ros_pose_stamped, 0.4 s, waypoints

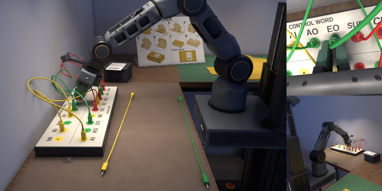R 637 118 79, 46 2 -89, 4 -100 0, 11. Base. Camera 373 971 442, 4 -92 -40, -100 -4 0
pose: {position: {x: 0.6373, y: 0.1177, z: 0.0789}, orientation: {x: -0.972, y: -0.019, z: -0.236, w: 0.007}}
gripper: {position: 0.0107}
base: {forward: 0.0000, left: 0.0000, turn_left: 0.000}

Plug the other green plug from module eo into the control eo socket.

pose: {position: {x: 0.6373, y: 0.1177, z: 0.0669}, orientation: {x: -0.972, y: -0.019, z: -0.236, w: 0.007}}
gripper: {position: 0.0000}
